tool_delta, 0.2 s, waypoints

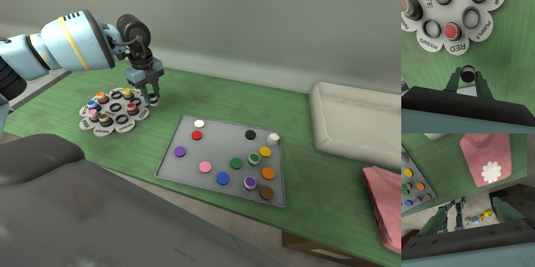R 395 233 56, 0 100 0, 91 0 -42, 110. L -174 375 466, 0 100 0, 65 0 76, 33. Base. Head 25 52. Camera 1317, 0 78 62, 100 0 0

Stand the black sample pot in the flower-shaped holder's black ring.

R501499501 L601479500499500479496 B500500500
